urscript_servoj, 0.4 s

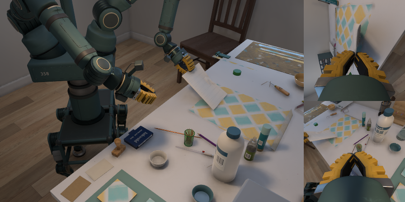R joints -35 67 -1 74 59 37 72, 536 334 233, -7 81 -58, 100 9 0, 0. L joints 109 30 26 146 -29 -58 67, 187 548 118, 54 60 -59, -40 -44 -81, 0. Torso joints 95. Camera 1222 278 731, -80 7 -60, 9 100 -1
servoj([-0.6049, 1.1644, -0.0184, 1.2919, 1.0347, 0.6526, 1.2585]) # right
rq_move(255) # right
servoj([1.9092, 0.5263, 0.4496, 2.5474, -0.5059, -1.0058, 1.1743]) # left
rq_move(255) # left
set_torso([0.095])

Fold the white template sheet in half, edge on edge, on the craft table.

servoj([-0.6047, 1.1661, -0.0183, 1.2909, 1.0349, 0.6519, 1.2581]) # right
servoj([1.7932, 0.1637, 0.5589, 2.3376, -0.3044, -0.1173, 1.3841]) # left
rq_move(254) # left
